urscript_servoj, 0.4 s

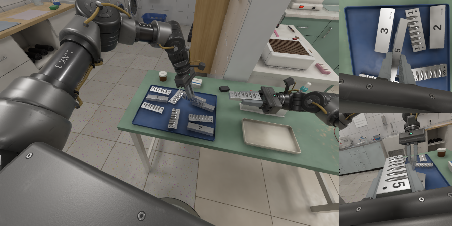R joints 74 28 -85 54 -34 76 -136, 615 -101 162, -26 97 0, 97 26 0, 40. L joints 103 19 -120 74 -47 34 -124, 623 120 95, -6 -40 -91, -99 15 0, 14. Torso joints 674. Camera 121 29 565, 58 24 -78, 38 -93 0
servoj([1.2884, 0.4851, -1.4870, 0.9490, -0.5911, 1.3243, -2.3650]) # right
rq_move(163) # right
servoj([1.7977, 0.3310, -2.1027, 1.2922, -0.8201, 0.5895, -2.1570]) # left
rq_move(222) # left
set_torso([0.674])

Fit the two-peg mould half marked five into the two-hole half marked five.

servoj([1.2871, 0.4884, -1.4804, 0.9607, -0.5939, 1.3145, -2.3639]) # right
rq_move(186) # right
servoj([1.8088, 0.4146, -2.0793, 1.4216, -0.8031, 0.4918, -2.1287]) # left
rq_move(255) # left
